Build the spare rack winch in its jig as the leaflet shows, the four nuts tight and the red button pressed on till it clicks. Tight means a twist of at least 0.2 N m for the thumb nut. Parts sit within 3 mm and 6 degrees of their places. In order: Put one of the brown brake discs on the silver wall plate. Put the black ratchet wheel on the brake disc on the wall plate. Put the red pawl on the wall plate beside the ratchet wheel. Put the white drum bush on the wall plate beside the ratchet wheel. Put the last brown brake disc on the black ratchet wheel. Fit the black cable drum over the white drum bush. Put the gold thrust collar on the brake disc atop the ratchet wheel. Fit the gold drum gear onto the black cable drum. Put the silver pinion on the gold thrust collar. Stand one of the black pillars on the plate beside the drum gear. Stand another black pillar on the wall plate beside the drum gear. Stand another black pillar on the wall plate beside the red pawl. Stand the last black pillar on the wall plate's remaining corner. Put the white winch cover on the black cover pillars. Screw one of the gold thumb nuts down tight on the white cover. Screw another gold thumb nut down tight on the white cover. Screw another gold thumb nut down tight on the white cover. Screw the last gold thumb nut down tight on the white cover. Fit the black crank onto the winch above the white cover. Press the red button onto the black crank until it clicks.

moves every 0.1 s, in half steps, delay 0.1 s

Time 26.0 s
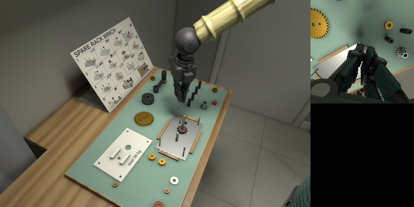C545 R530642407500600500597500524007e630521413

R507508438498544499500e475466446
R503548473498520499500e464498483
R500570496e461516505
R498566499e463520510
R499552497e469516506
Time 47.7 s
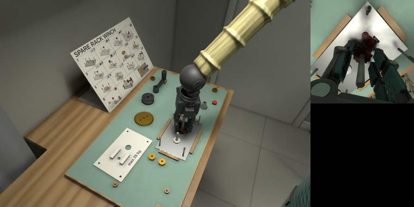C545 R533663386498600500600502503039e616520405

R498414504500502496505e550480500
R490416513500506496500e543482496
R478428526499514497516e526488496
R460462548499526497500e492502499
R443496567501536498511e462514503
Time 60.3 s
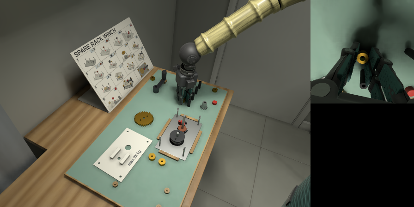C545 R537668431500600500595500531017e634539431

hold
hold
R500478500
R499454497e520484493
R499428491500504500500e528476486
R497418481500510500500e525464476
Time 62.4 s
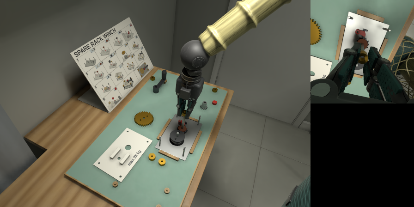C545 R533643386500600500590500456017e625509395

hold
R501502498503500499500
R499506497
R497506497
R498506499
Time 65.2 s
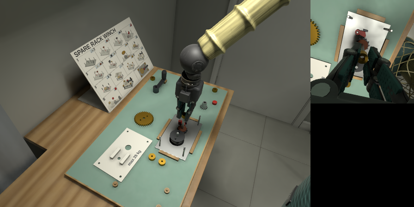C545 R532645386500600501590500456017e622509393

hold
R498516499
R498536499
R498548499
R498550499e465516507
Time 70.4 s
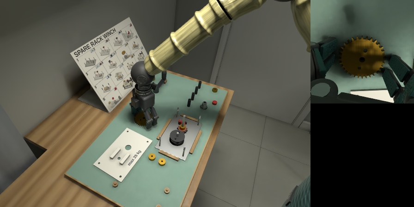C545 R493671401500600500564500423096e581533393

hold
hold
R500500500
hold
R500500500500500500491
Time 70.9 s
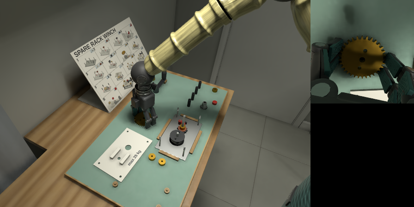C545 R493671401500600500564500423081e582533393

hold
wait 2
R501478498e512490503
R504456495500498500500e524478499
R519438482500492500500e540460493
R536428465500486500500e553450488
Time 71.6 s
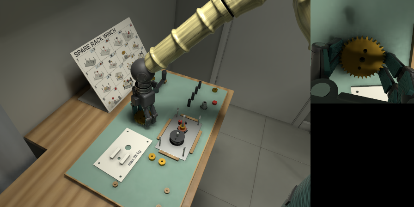C545 R493666401500600500565500424081e584531394

R551428456500482500500e563444485
R558434451500480500500e565446486
R559438449498478499500e566450487
R562444446498478499500e567456489
R565456443498476499500e565462491
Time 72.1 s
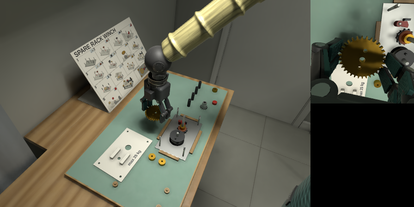C545 R507649389499600500577501436081e601516389

R569472440499474497500e558468492
R565498443501476498500e541478496
R556520450500478500500
R533540468498486499500
R514552488
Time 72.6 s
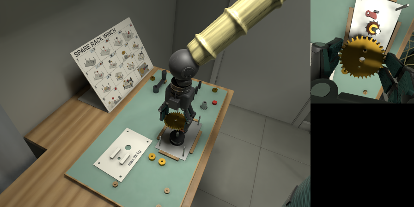C545 R525645374499600501589501455081e614508387

R501550498
R500536500e476516505
R502516501
hold
hold
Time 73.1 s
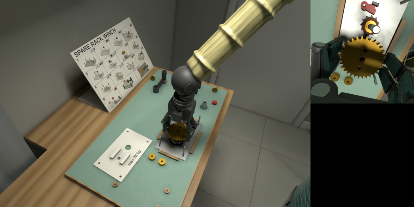C545 R526656373500600500590500457081e608512388

hold
hold
R500502500
R500508500
R500510500
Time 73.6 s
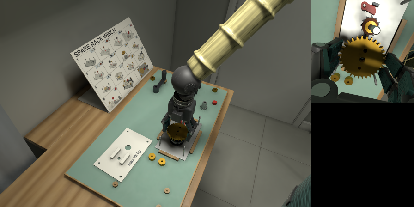C545 R526656373500600500590500457081e607512387

R500508500
R500508500
R500508500
R499508497
R498508499
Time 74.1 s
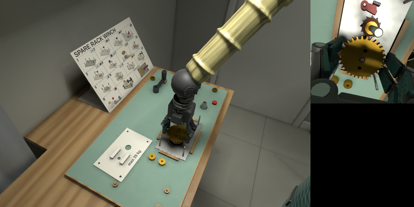C545 R526659373500600500590500457081e605513387

R500510500
R500508500
R500504500
hold
hold
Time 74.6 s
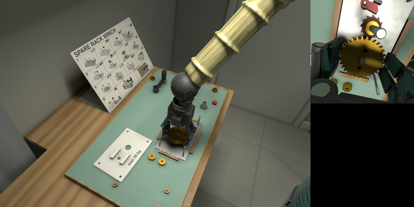C545 R526662373500600500590500457081e603513387

R500500500501500498510
R500500500501500498508
hold
hold
hold
hold
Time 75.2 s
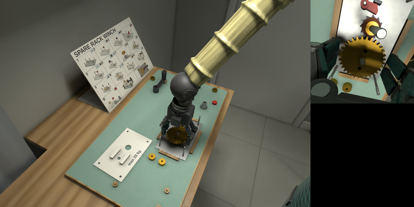C545 R526662373501600500590499457089e603513387

R500478500
R500454500e535484504
R501430498e550478504
R504418502500500500493e559474503
R515426521500498500500e568480514
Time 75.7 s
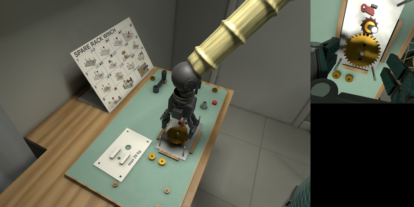C545 R526650373500600500590500457089e610510387

R530446541500494500481e571490528
R545476563500492500500e567500541
R552498576500490500487e564508549
R555508580498488499500e563516551
R557508581501488498493e562518548
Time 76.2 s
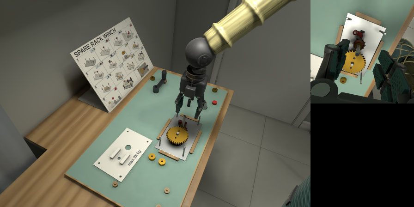C545 R537641389499600500593500463058e629508396

R558514579501488498500e559520545
R554522577501488498500e553522544
R552532576503490499500e547526542
R551538574503490499497e542526539
R549540569501490498500e536528539
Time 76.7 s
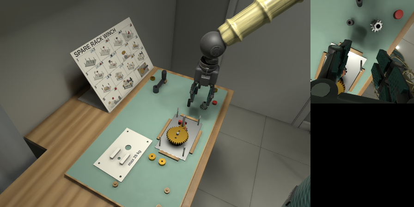C545 R551646409500600500596500473052e645515410

R541538561500490500500e530526532
R529534540e515518521
R516528520503498499500e499510513
R504516506
hold
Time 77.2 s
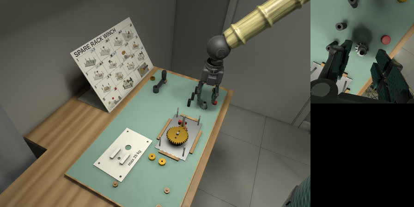C545 R560656422500600500598500480049e652521418

hold
hold
R499514497500498500485
R498532495
R499540497
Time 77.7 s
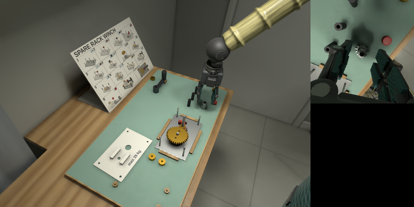C545 R560659422500600500598500480044e650522418

R499536497e478512510
R501528498
R500520500
hold
hold
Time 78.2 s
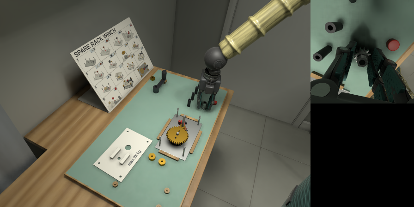C545 R560667422500600500598500480034e645524420

R501500498500500500475
R501500498
hold
hold
hold
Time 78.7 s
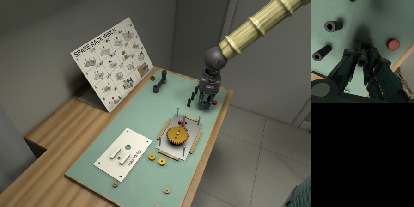C545 R560667422500600500598500480017e644524420

hold
R497476497
R490450487500502500500e520482483
R474438465500508500500e504472471
R455438442500514500500e479466458
R445440431500514500500e466464453
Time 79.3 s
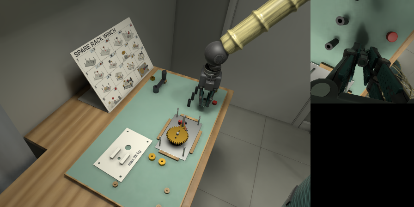C545 R558660419500600500598500479017e646520416

R442442427500514500500e464466452
R444444428500516500500e462470451
R442446427497518501500e461472449
R439460424497518501500e454476450
R442478426500516500500e445482455
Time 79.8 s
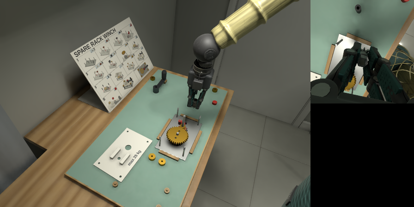C545 R542643398500600500593500463017e636510402

R457498447500510500500e452492469
R474512469497506501500
R490512487
hold
R501500498
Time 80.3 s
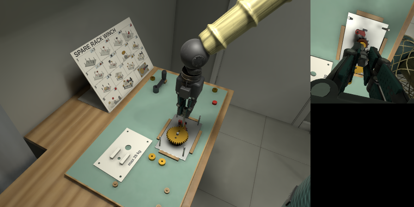C545 R533641386501600500589499455017e625508394

hold
hold
hold
hold
hold
R499500502
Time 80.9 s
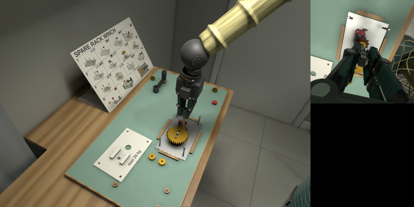C545 R533642386500600500589500455017e625508394

hold
hold
R501498498
R501500498
R501506498
R500510500
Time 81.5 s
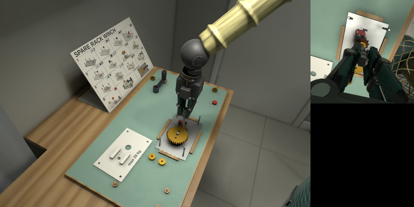C545 R533642386500600500589500455017e625508394

R500512500
R500508500
R500504500
hold
hold
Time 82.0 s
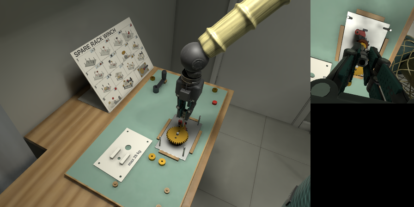C545 R533644386500600499589500455017e623509394

R500516500
R500534500e479510504
R500544500e474512506
R500542500e472512504
R500530500e480508500
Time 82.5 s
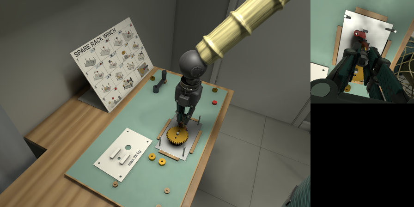C545 R533651386500600499589499455017e619511395

R500518500e487506501
R500508500e494502500
Re498500499
R500500500
hold
hold
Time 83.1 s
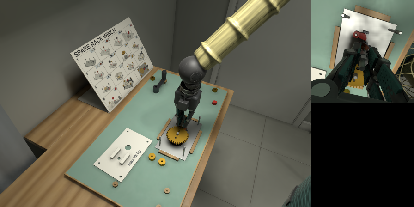C545 R533656386500600499589500455017e616512395

R500502500
R500506500
R500508500
R500508500
R500506500
R500506500
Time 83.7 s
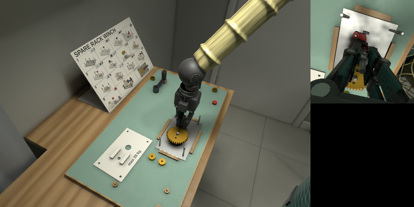C545 R533657386500600499589500455017e615513395

hold
hold
hold
R500500500502500501510
hold
R500500500500500500500
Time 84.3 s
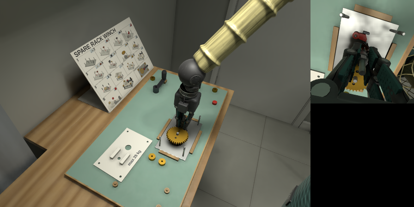C545 R533658386500600500589500455019e614513394

hold
hold
hold
hold
hold
R500478500e520496504
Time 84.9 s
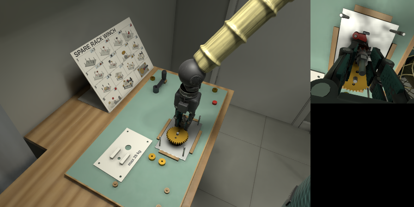C545 R533658386500600500589500455027e614513394

R500452500e536488502
R502426501500498500500e550480500
R503420508500492500505e557482504
R510446539500466500500e561508541
R519484569501440498507e558538579
